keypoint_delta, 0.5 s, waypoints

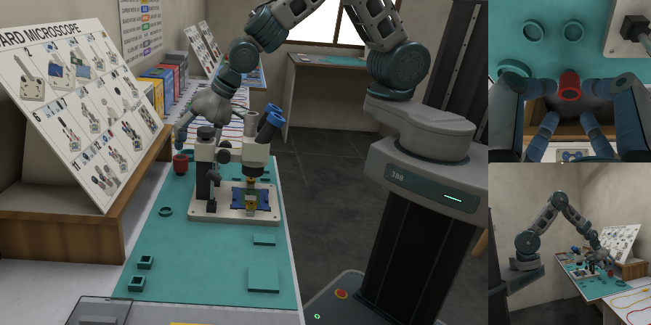R -114 345 800, -46 89 0, -64 -32 -70, 51, tips 0 -35 157, 34 0 158, 0 35 157, -35 0 158. Base. Camera 1215, 3 43 90, 100 -7 0

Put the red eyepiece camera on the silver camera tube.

R478546499502502504496499498i500500500m500500500r500500500 B500500500
